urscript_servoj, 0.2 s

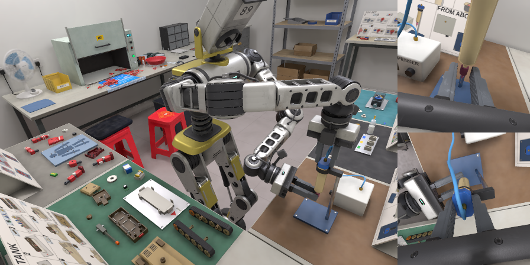R joints 109 22 -106 82 -72 84 -34, 494 -90 222, 0 0 -100, 100 0 0, 27. L joints 54 -9 -102 77 -21 -99 -76, 486 -92 89, 97 15 -18, 15 -99 0, 21. Torso joints 420. Base. Camera 616 -723 669, -60 62 -51, 75 66 -8
servoj([1.8937, 0.3892, -1.8573, 1.4324, -1.2515, 1.4625, -0.5874]) # right
rq_move(193) # right
servoj([0.9471, -0.1543, -1.7812, 1.3445, -0.3641, -1.7349, -1.3261]) # left
rq_move(207) # left
set_torso([0.420])
set_base([0.000, 0.000, 0.0000])

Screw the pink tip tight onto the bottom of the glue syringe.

servoj([1.8923, 0.3897, -1.8582, 1.4332, -1.2528, 1.4611, -0.5873]) # right
rq_move(255) # right
servoj([0.9442, -0.1611, -1.7800, 1.3339, -0.3672, -1.7392, -1.3238]) # left
rq_move(196) # left
set_base([0.000, 0.000, -0.0001])
